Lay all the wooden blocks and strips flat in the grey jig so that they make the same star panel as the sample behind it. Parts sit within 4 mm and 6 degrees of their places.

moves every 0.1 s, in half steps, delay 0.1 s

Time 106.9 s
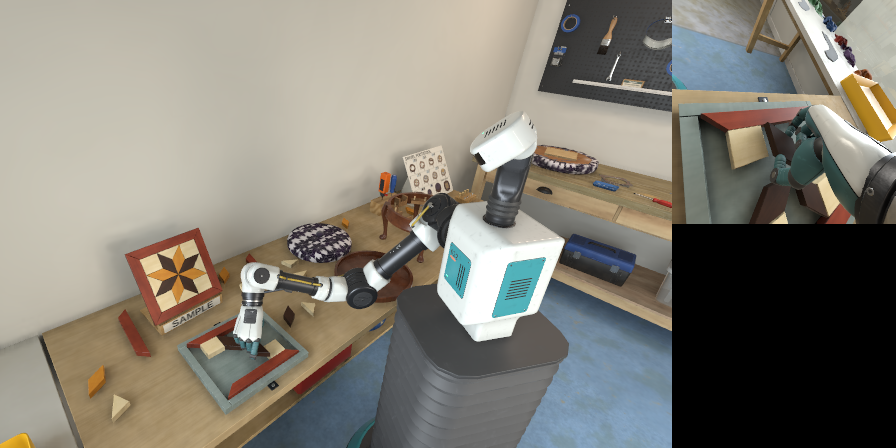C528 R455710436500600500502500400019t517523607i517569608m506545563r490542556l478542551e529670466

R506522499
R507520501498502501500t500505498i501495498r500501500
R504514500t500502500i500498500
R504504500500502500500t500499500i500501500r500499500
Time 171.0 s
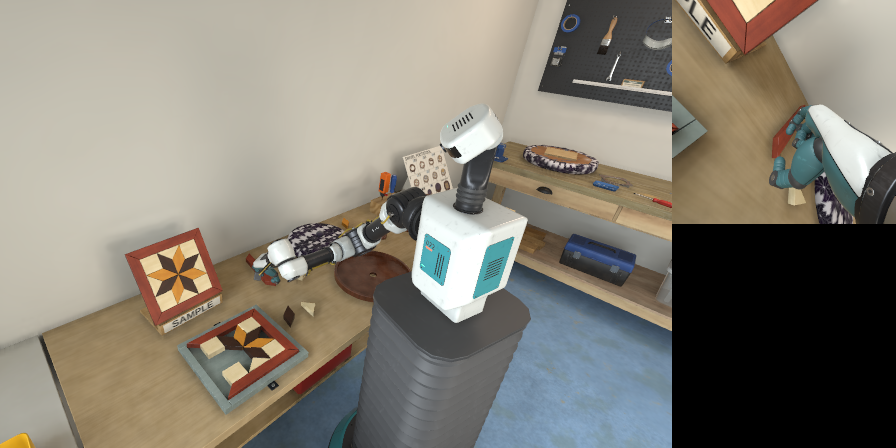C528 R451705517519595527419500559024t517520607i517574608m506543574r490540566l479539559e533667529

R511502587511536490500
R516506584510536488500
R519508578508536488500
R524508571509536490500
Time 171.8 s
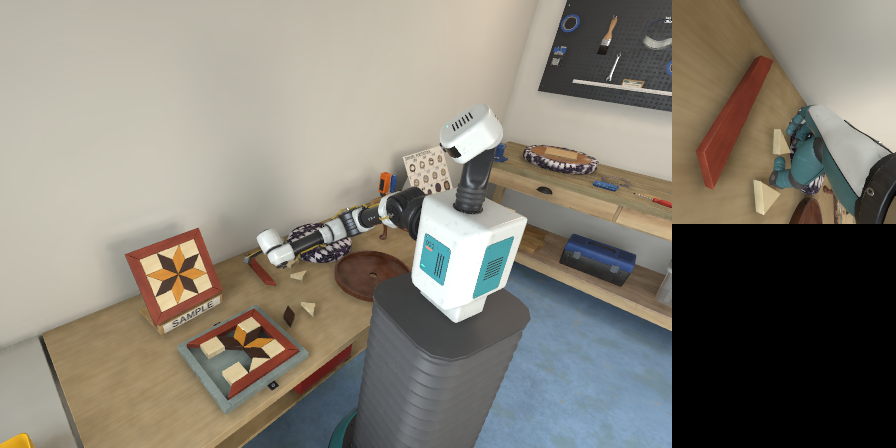C528 R460708548545587521458500591024t517520607i517574608m506543574r490540566l479539559e526653539

R526502536505526491500
R525500530503522491500
R522500525503520493500
R517498519501516496500
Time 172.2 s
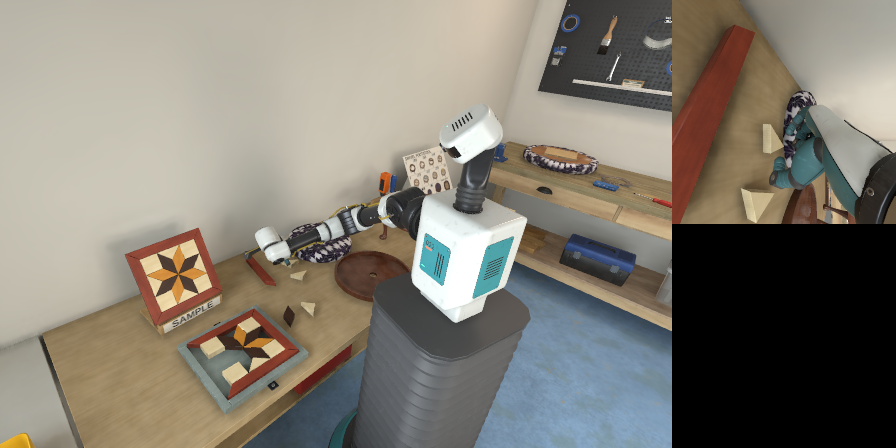C528 R465709554553584514474500597024t517520607i517574608m506543574r490540566l479539559e525651540

R512500510501510496500
R507496505
hold
hold
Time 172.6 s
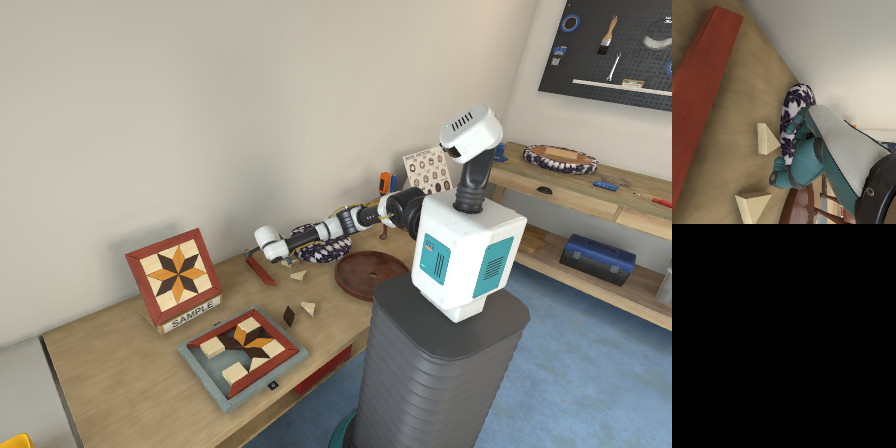C528 R467709557556582511480500598024t517520607i517574608m506543574r490540566l479539559e524651539

hold
R506516501500496500500
R509532503500492500500
R511536502500492500500
R504524499t500506500i500495500
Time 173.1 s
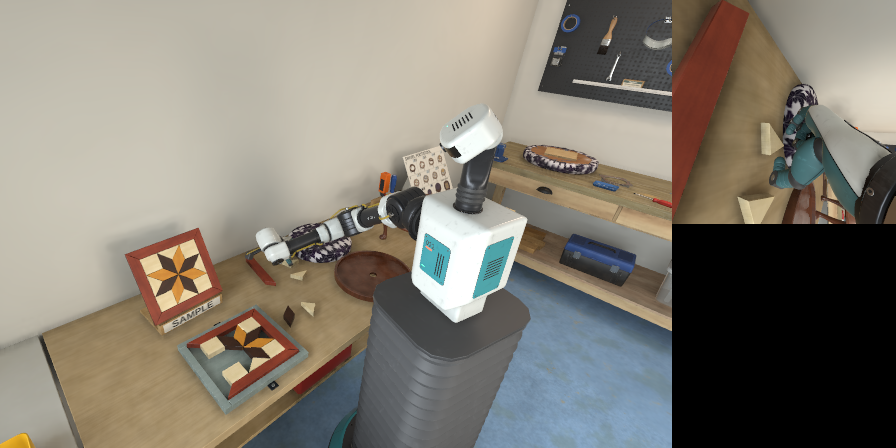C528 R468712557556582513477500597024t517520607i517574608m506543574r490540566l479539559e525653539

R502512500
Ri500495500
R500498500t500498499i500499499
Rt500500499i500497499
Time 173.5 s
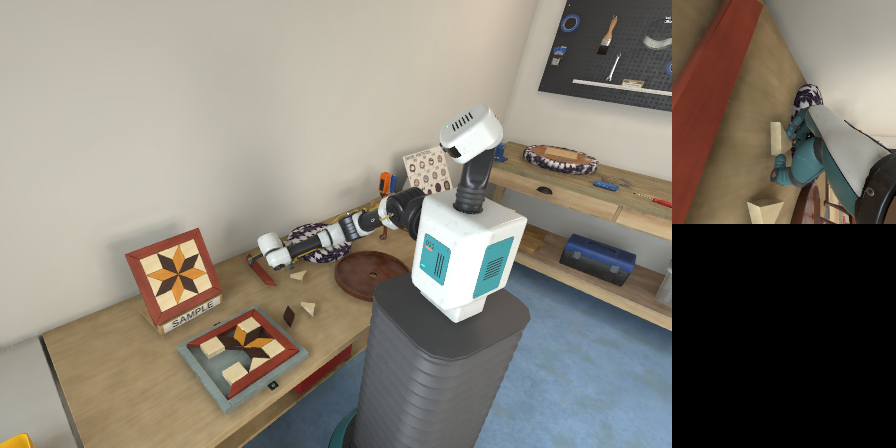C528 R468716557555582514476500597019t517524607i517570608m506543574r490540566l479539559e526656537

Rt501502499i501496498m500500497r500500498l500501498
Rt500503499r500500497
Rt501504499i501496499m500500497l501500497
R502486498t501505499i501495499m500500497r500500497l500500498
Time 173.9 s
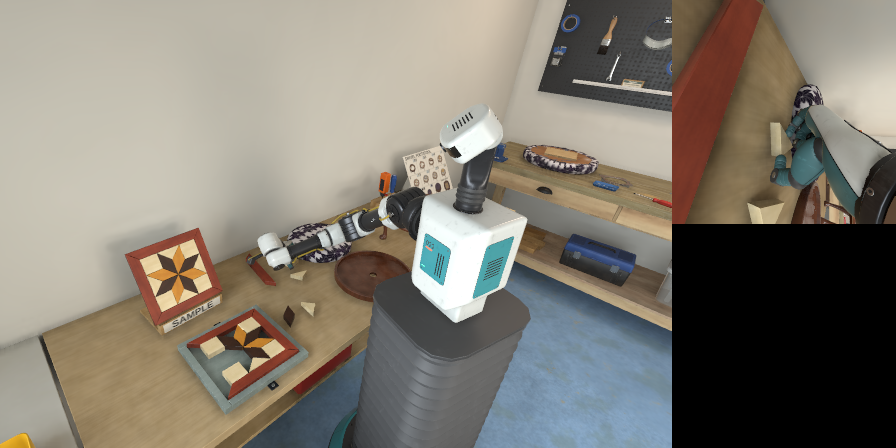C528 R468716557555582514476500597019t517523606i517570608m506544572r490540564l479540558e526656536

R502466498m500500497r500500497l500500498
R502444500t500506499i501493498m500500497l500500498
R502434500t500507498m500500497r500500497l501501498
R502428500
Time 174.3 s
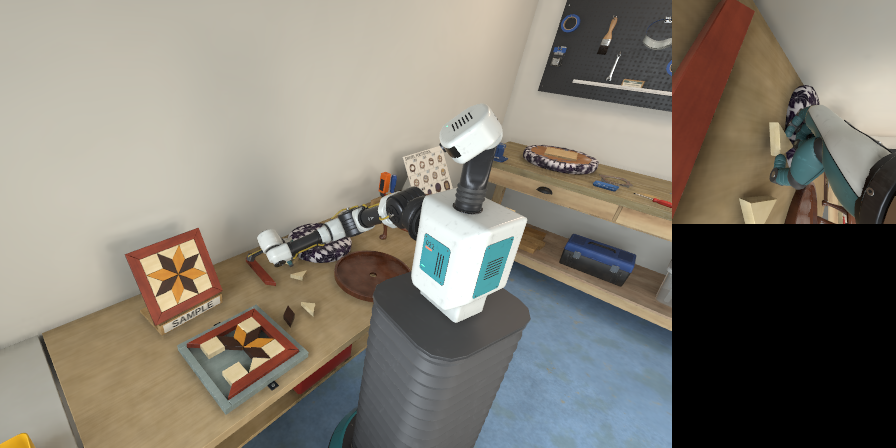C528 R468711557555582514476500597019t517523607i517569608m506544568r490540561l479540555e526651540

R499438496500498500500i501493497m500500497r500501497l501501498
R492460487500492500500
R479486473498484500500m500501498l500500498
R466500453498476498500
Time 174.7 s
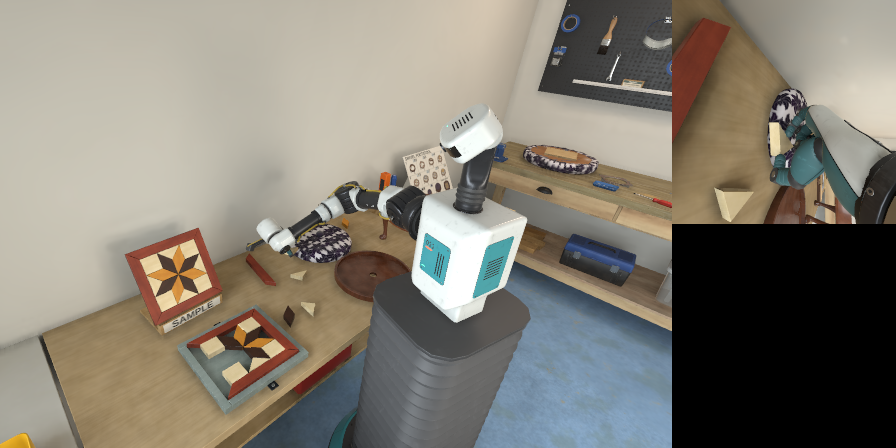C528 R467701557554583516473499596018t517523607i517569608m506544565r491541558l479541553e522633548

R455502435500468500500m500501498r499501499l499501499
R449504413502464500500
R448502397502464500500
R451502389502468500500r500501499
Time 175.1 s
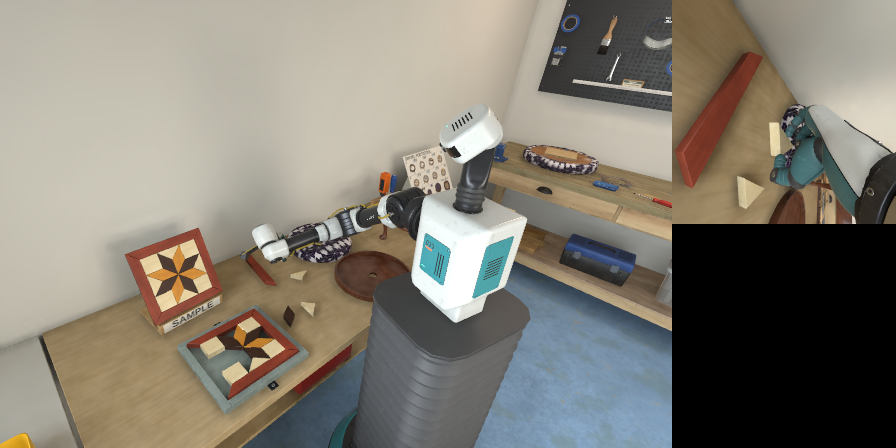C528 R458701546550583525455500589019t517523607i517569608m506545563r490542557l478541551e523656535

R455500388502474500500
R459502387500478502500
R462502385500482502500
R469502386500484500500
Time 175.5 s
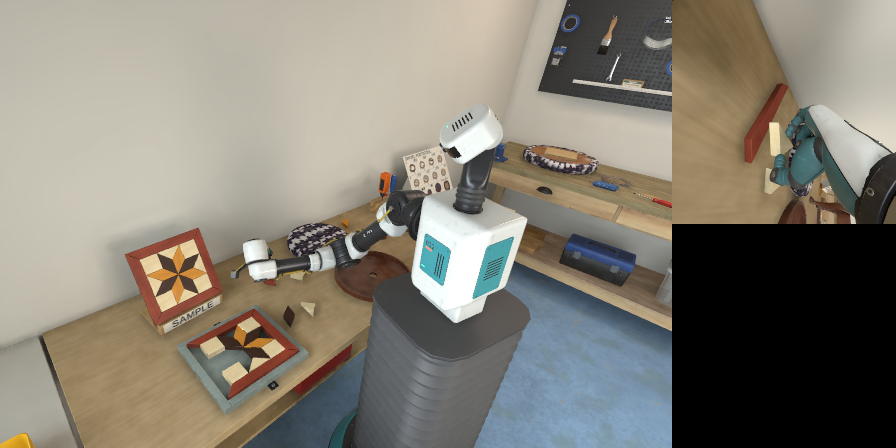C528 R448702524545582534439500580019t517523607i517569608m506545562r490542556l478542551e518672510

R470502383500486500500
R473502385500490500500
R475502385500492500500
R477502384
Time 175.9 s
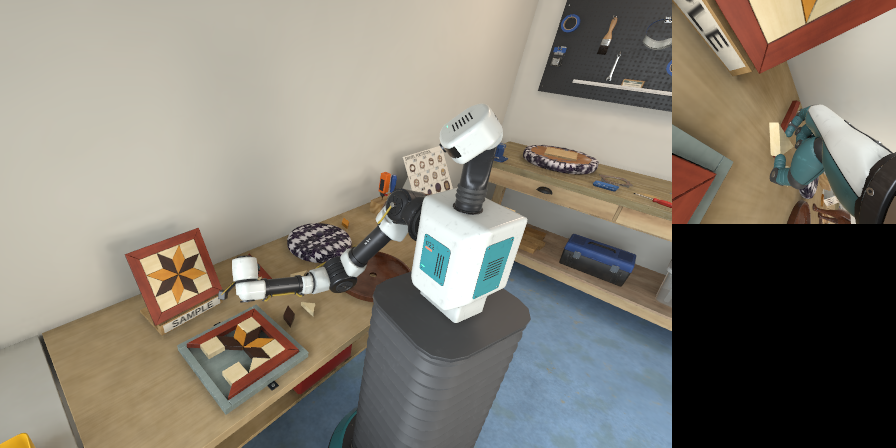C528 R442703502542582538432500573019t517523607i517569608m506545562r490542556l478542551e514676487

R479502386500496502500
R481502386
R480502384
R480502384
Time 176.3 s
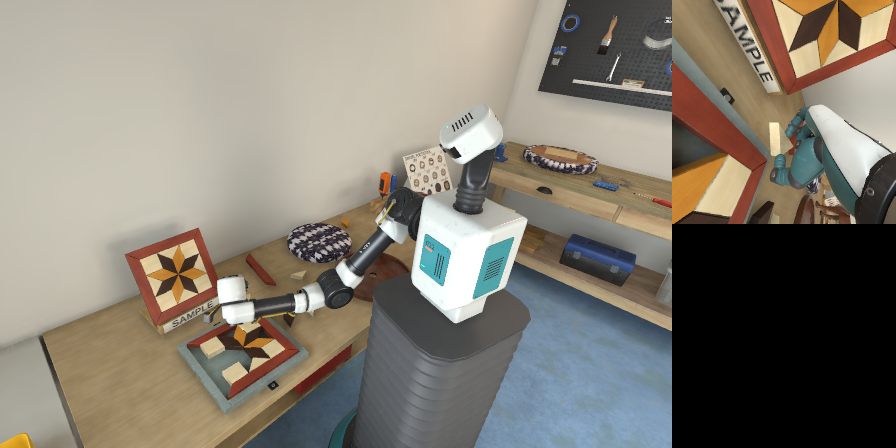C528 R437704479541582540430500572019t517523607i517569608m506545562r490542556l478542551e510673466

R484504393
R490508415
R494510440
R499504470
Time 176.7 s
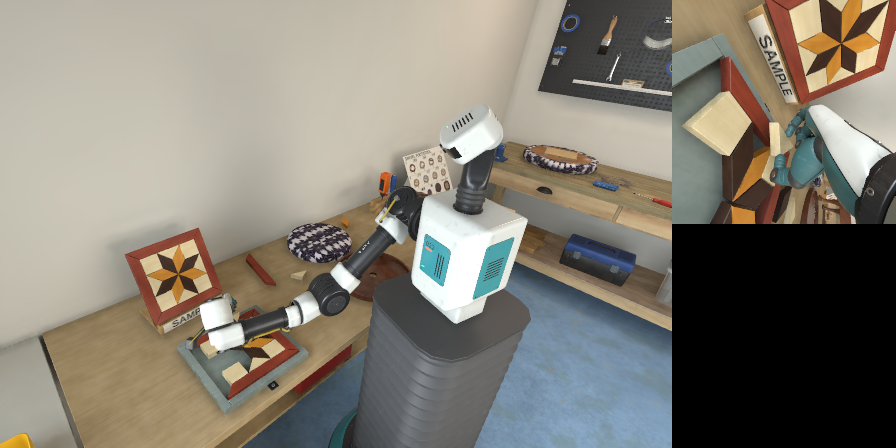C528 R433706458541582540430500571019t517523607i517569608m506545562r490542556l478542551e505664450

hold
hold
hold
R504502501494500503500
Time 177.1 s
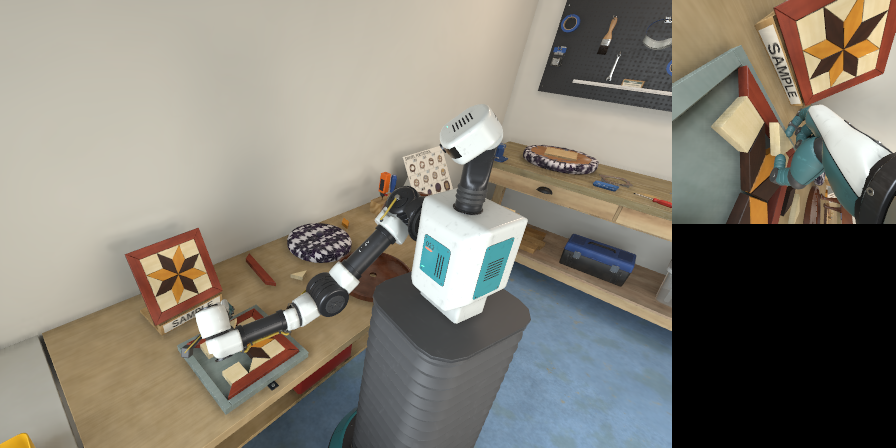C528 R432707455540582540430500571019t517523607i517569608m506545562r490542556l478542551e505662447

R504508501491502506500
R504514501
R502516500496500503500
R502518500
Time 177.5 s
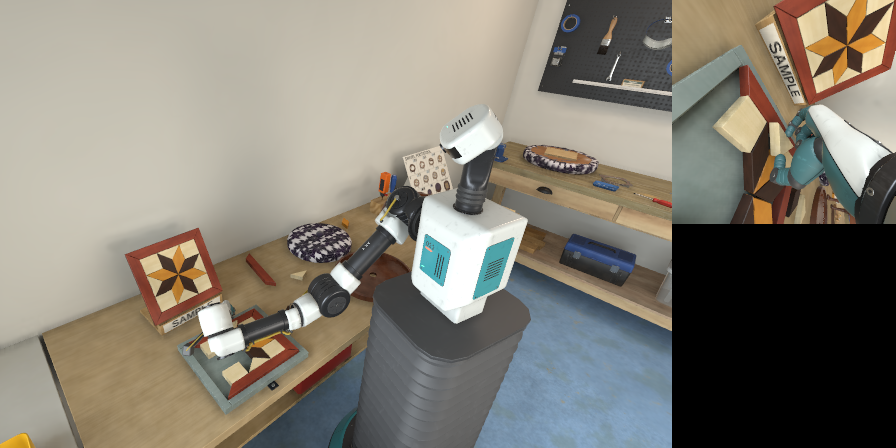C528 R432709455539585536431501572019t517523607i517569608m506545562r490542556l478542551e506664449

R504514499t500505498i501495498
R504506499t500502499i500498499
R502502500t500499500i500501500
Rt500497500i500503500
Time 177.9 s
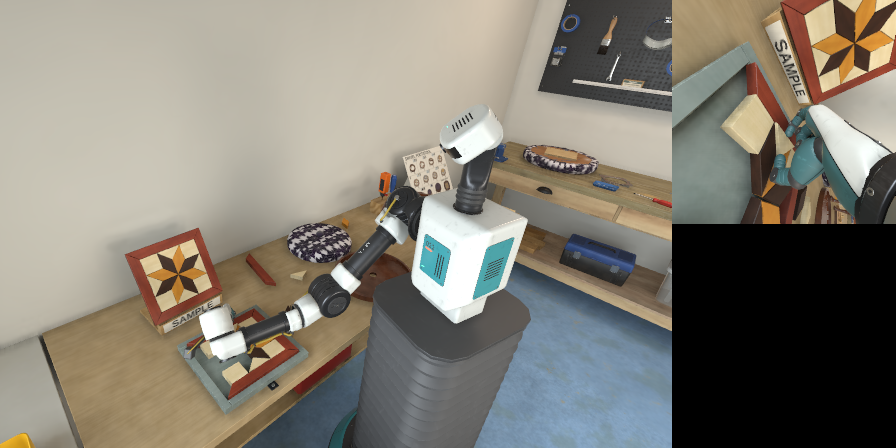C528 R432712455538585536430501572019t517523607i517569608m506545562r490542556l478542551e506664449

hold
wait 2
Rt500498500i500503501
R504496499
R504486499i499503502
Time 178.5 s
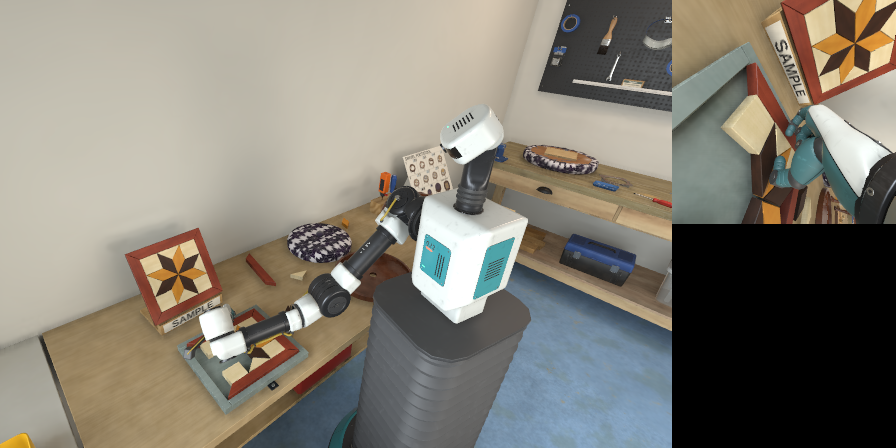C528 R432712455538585536430501572023t517521606i517571607m506545562r490542556l478542551e506664449

R504476501t500501501
R502466502t500501500m500499502r500499502l500500501
R502472512498496500500t499498500i500503499m500499506r500499504l501498503
R503486530496490503500i500502499m500500507l501497504
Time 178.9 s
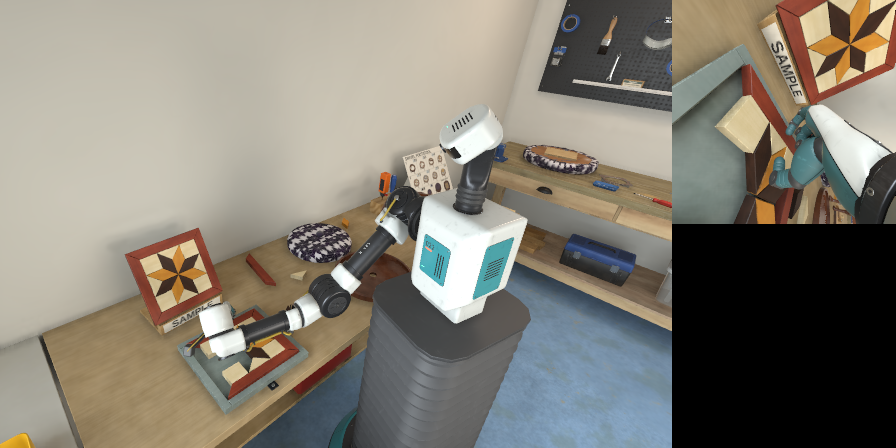C528 R432709455538585536430501572025t517520607i516574609m506545563r490542556l478542551e506664449

R504500560495480505500t499498500m500500506r500499506l500499504
R505502588491472510500m500500506l500500503
R506498607489464510500r500499505l500500503
R509492612488462510500m500500503r500500502l501500502
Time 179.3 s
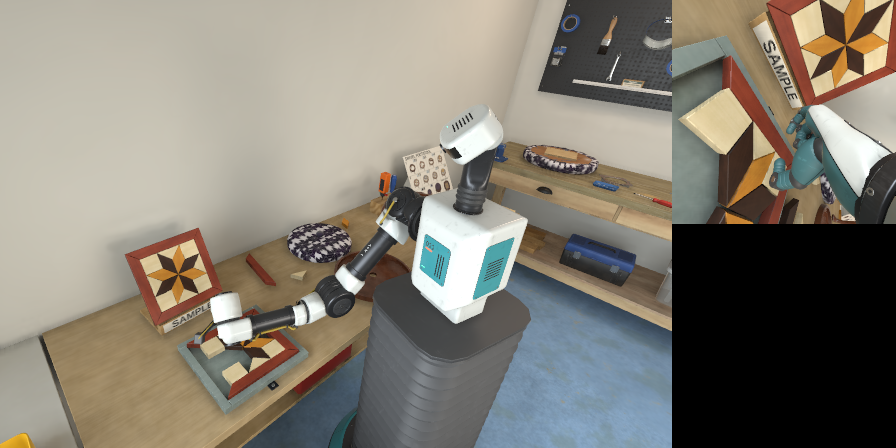C528 R432708465531588536422502563027t516518607i516576608m506544571r490541563l478540556e512672459

R508484608488462510500r500500502l501500502
R508478608487464508500m500500501
R505472605485464507500
R500468599485464507500l500500501
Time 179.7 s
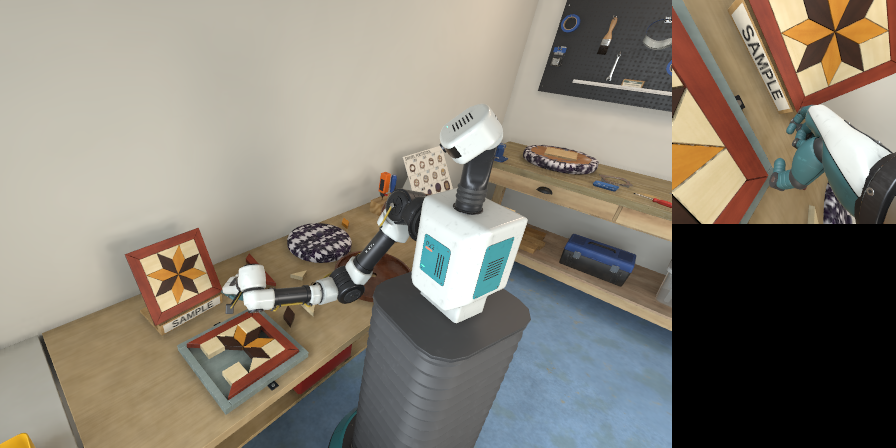C528 R433707487516592535409501541027t516518607i516576608m506544574r490540565l479540559e521680486

R493470592485466505500
R480476588484466503500
R465488583484466501500
R448502578484466499500
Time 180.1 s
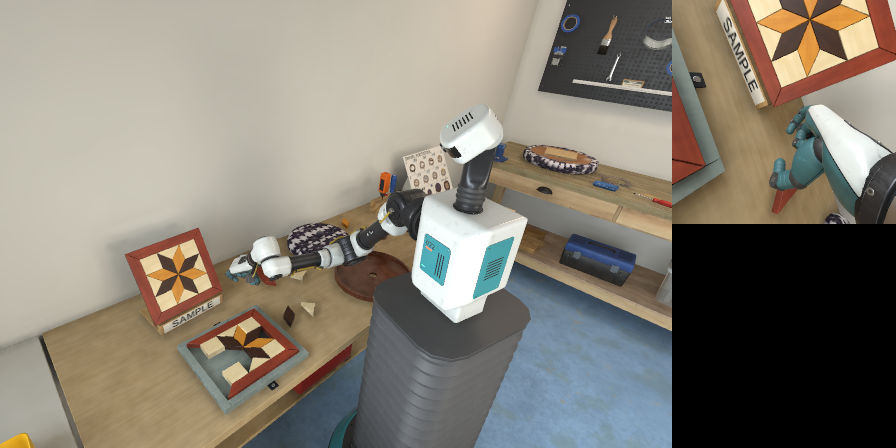C528 R431702506506596528402500518027t516518607i516576608m506544574r490540566l478540559e524668523

R439512573482464499500
R440514567482464499500
R448508564482464499500
R459500560484464499500
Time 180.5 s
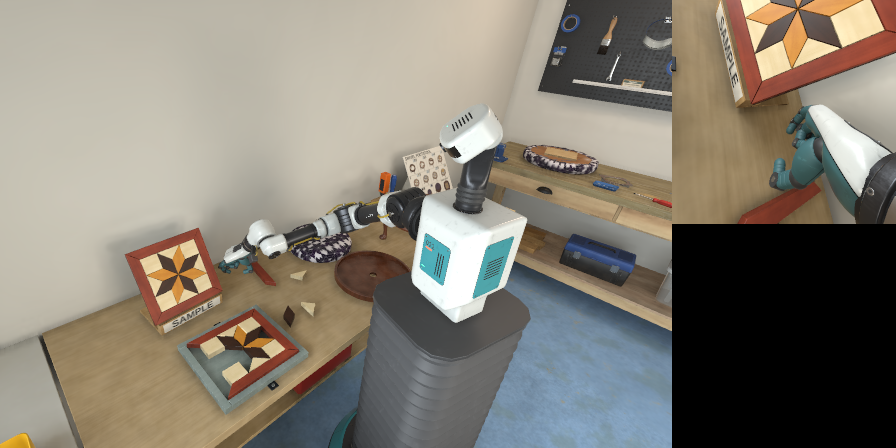C528 R420704520501598518400503493027t516518607i516576608m506544574r490540566l478540560e521648540

R469490558484464501500
R481478554484464499500
R490472548484468499500
R497472533488474498500
